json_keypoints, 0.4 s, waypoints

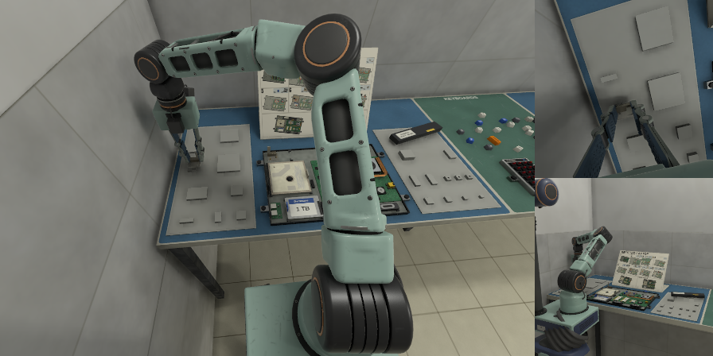R 491 307 906, 0 0 -100, -1 -100 0, 30. Base. Head -6 52. Camera -5 128 1398, 61 -6 -79, -10 -99 0
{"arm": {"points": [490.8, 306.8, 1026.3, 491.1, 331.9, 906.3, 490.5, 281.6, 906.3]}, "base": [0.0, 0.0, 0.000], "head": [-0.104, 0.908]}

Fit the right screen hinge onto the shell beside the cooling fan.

{"arm": {"points": [484.7, 163.5, 1038.4, 485.4, 184.8, 918.4, 484.8, 142.3, 918.4]}}
